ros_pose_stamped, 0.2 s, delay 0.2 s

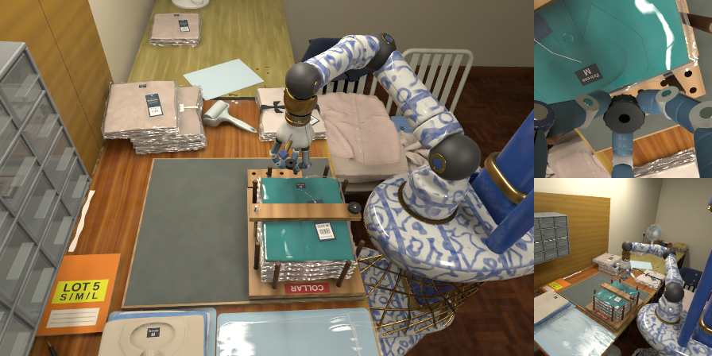R 437 -84 192, -1 -1 -100, 53 -85 0, 25, tips 0 -19 146, 18 10 146, -19 10 145. Base. Camera 609 550 856, -12 -66 -74, -99 11 5
pose: {position: {x: 0.4373, y: -0.0836, z: 0.1919}, orientation: {x: 0.961, y: 0.277, z: -0.004, w: 0.003}}
gripper: {position: 0.0247}
thumb: {thumb_x: 0.0000, thumb_y: -0.0191, thumb_z: 0.1456}
index: {index_x: 0.0175, index_y: 0.0104, index_z: 0.1455}
middle: {middle_x: -0.0188, middle_y: 0.0105, middle_z: 0.1454}
base: {forward: 0.0000, left: 0.0000, turn_left: 0.000}

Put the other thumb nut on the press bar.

pose: {position: {x: 0.4999, y: -0.0254, z: 0.1897}, orientation: {x: 0.779, y: 0.627, z: -0.002, w: 0.002}}
gripper: {position: 0.0097}
thumb: {thumb_x: 0.0000, thumb_y: -0.0060, thumb_z: 0.1398}
index: {index_x: 0.0007, index_y: 0.0005, index_z: 0.1358}
middle: {middle_x: -0.0019, middle_y: 0.0007, middle_z: 0.1365}
